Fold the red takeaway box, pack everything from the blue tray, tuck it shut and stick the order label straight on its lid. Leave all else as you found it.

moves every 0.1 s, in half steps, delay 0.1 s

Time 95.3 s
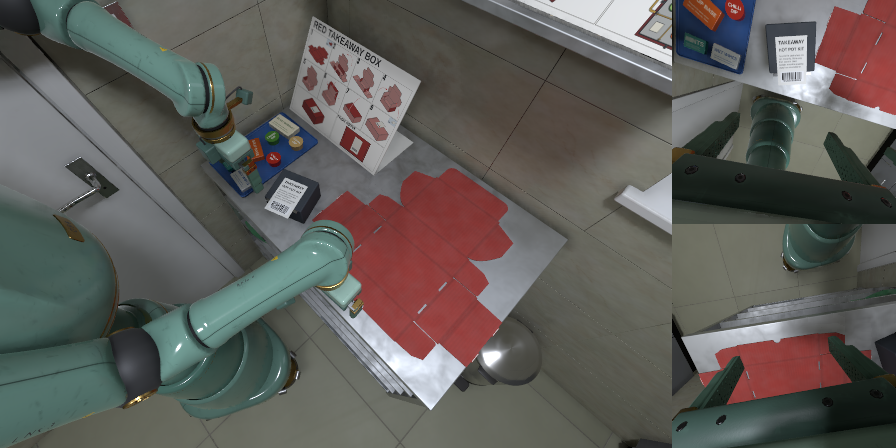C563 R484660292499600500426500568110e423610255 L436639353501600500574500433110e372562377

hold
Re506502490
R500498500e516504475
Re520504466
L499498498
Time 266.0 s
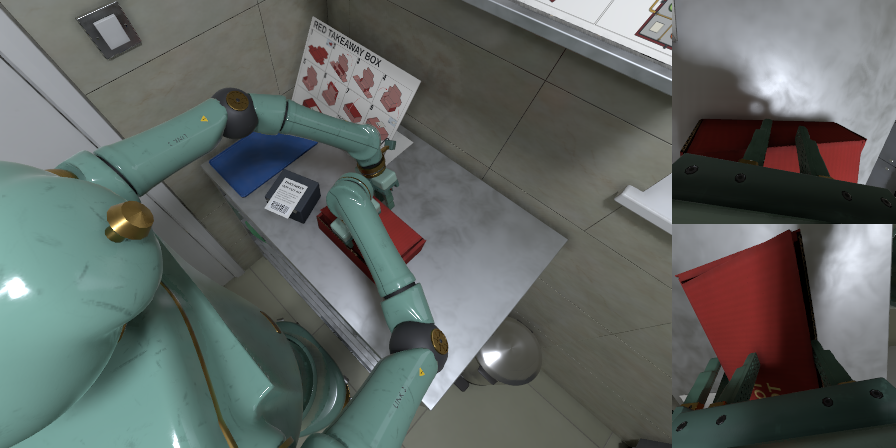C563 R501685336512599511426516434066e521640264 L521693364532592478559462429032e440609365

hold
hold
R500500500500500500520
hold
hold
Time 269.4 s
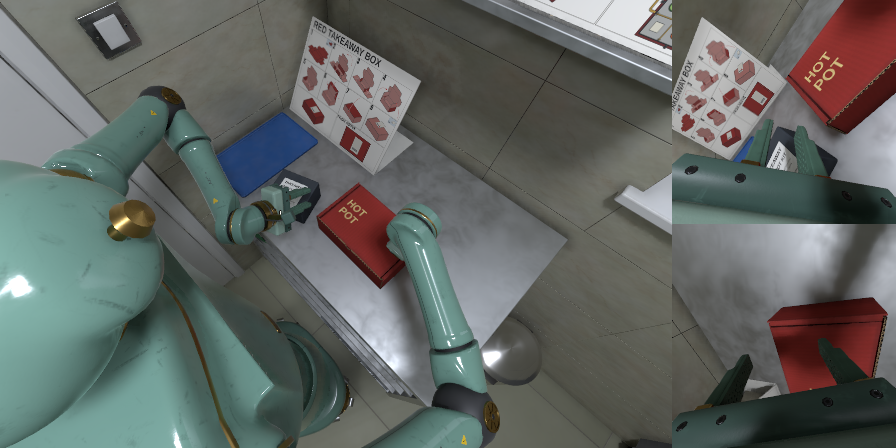C563 R531676330517592536432537437086e536642241 L468674360561548563497581441029e395620378

L394528458546518500500e407564460
L403538465532508496500e414554456
L436530479519504497500e446534468
L475512491
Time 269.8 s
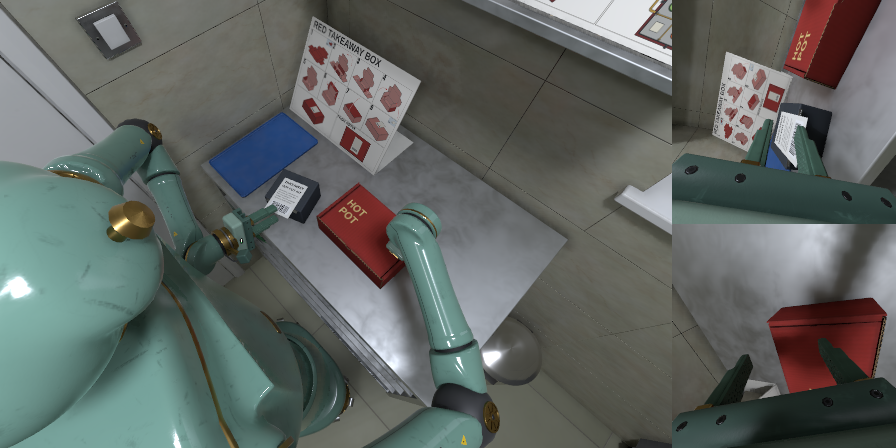C563 R531676329517592536432537437086e536642241 L445679350571524566490597476029e376633370

hold
hold
hold
hold
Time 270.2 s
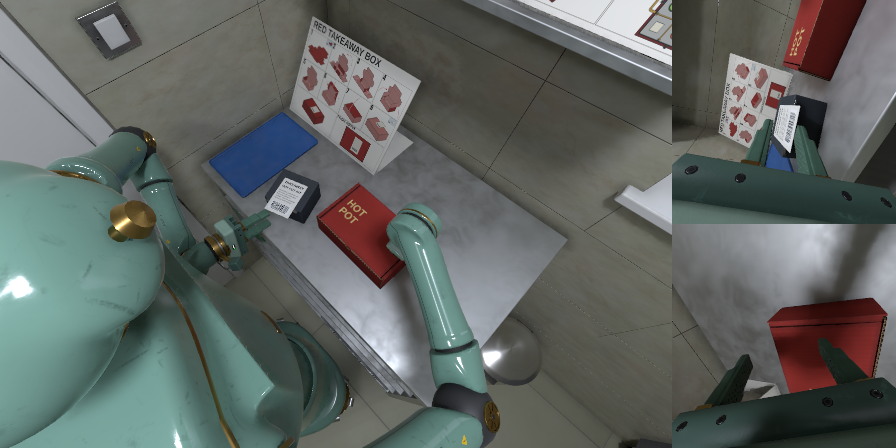C563 R531676329517592536432537437086e536642241 L442681349572521566490597480029e374634368

L504518507504500498500e499510494
L509532516505500497500e499516489
L513528523505500497500e502510495
L514512529504500500500
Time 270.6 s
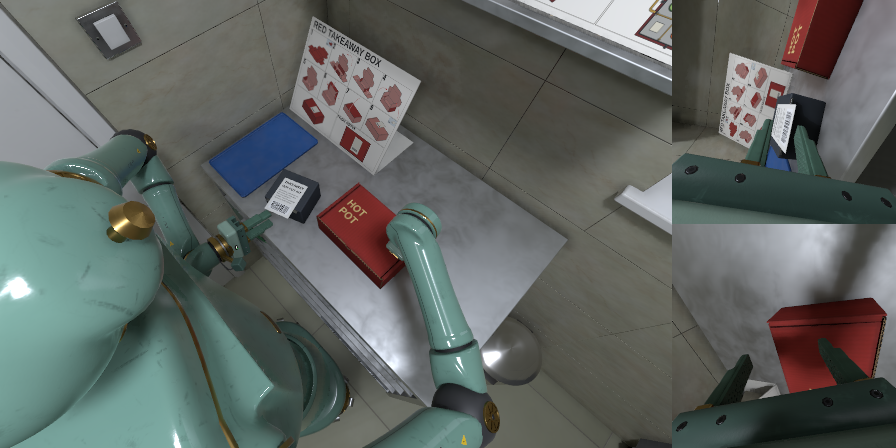C563 R531676329517592536432537437086e536642241 L442684351572519567491598482029e374636367

L515504531
L513502527502500499500
L509502516
L504500507
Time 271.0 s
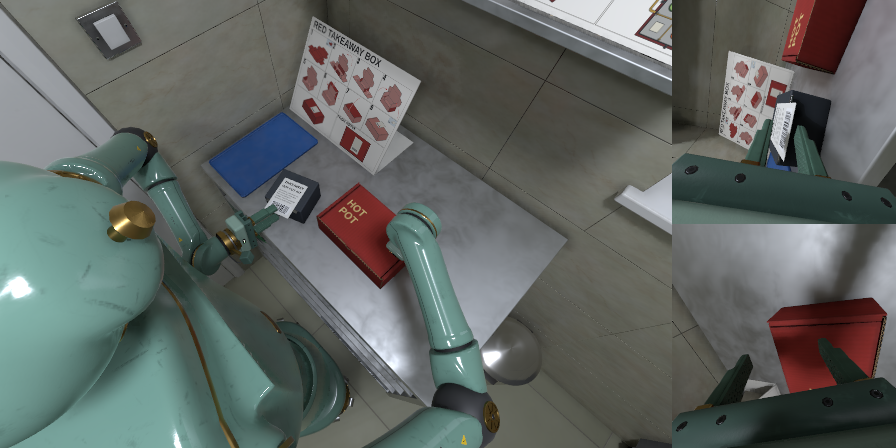C563 R531676329517592536432537437086e536642241 L445686357572517567492598484029e375635368

L500498500
hold
hold
hold
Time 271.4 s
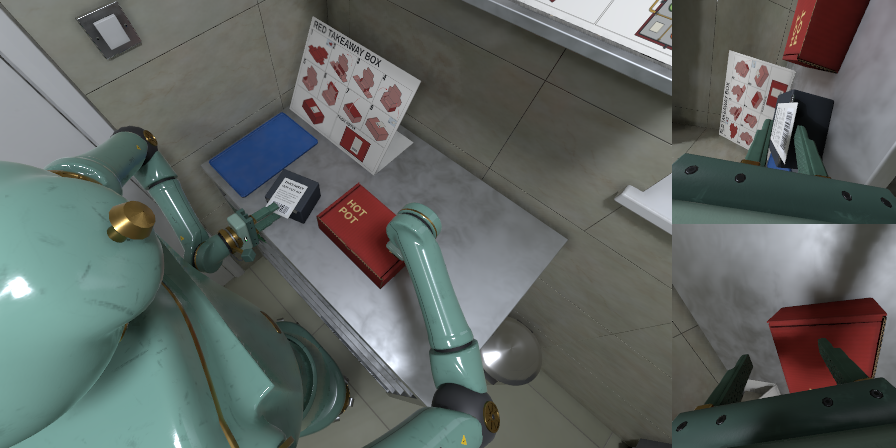C563 R531676329517592536432537437086e536642241 L446686357572516567492598484029e375634369

L500500500500500500471
hold
hold
hold
hold
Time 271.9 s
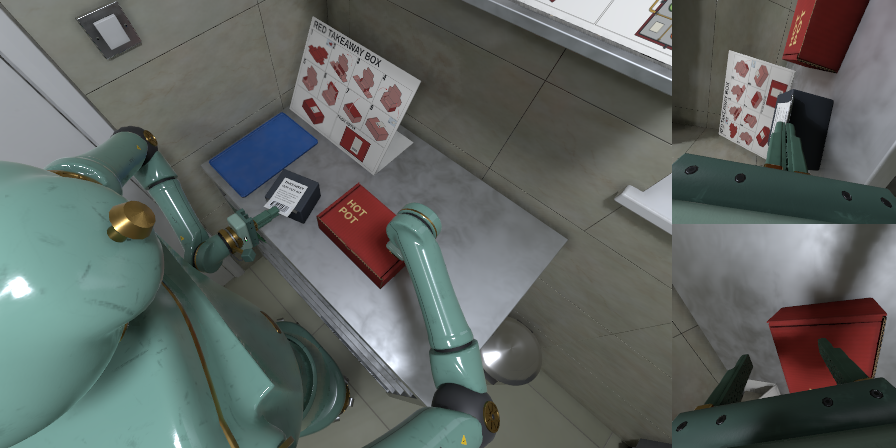C563 R531676329517592536432537437086e536642241 L446686358572516567492598484000e375634369

hold
L499486498
L498464496
L499442494
